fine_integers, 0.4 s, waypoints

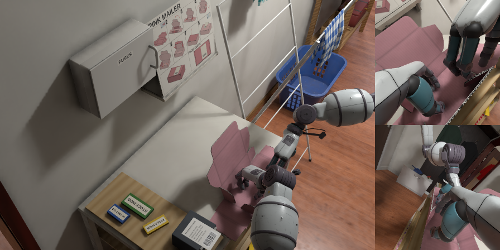R 522 -152 826, 6 31 -95, 5 95 31, 42, tips 22 27 153, 30 89 154, 6 90 154. L 564 -27 804, 2 1 -100, -96 28 -2, 42, tips 21 -27 153, 30 -89 155, 6 -89 155. Base. Camera 249 825 2094, 41 -55 -73, -80 -60 0
52206,-15203,82635,921,30496,4904,4200,2157,2693,15284,2960,8889,15426,595,8977,15429,56419,-2687,80409,-18683,24970,-144,4202,2127,-2691,15340,2986,-8929,15465,570,-8935,15497,0,0,0

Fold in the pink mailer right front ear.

54597,-17419,85838,3660,30542,4581,4221,2146,2684,15282,2966,9026,15436,615,8965,15428,56333,-2580,78845,-18602,24815,-352,4464,2503,-2455,15449,2988,-8852,15469,619,-8978,15499,1,-6,-1
